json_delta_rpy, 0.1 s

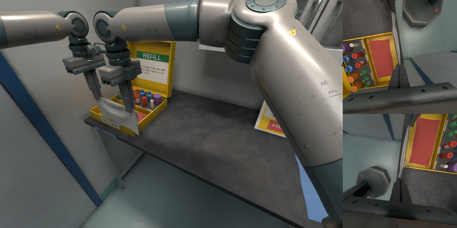R 577 138 190, 0 -1 -100, 85 -52 0, 2. L 676 295 190, 0 0 -100, -85 53 0, 2. Base. Head -2 36. Camera 143 0 478, 81 -3 -59, -4 -100 0

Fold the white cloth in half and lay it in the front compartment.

{"right": {"grip": 0.00}, "left": {"grip": 0.01}, "base": {"forward": 11.5, "left": 19.4, "turn_left": 0.0}}
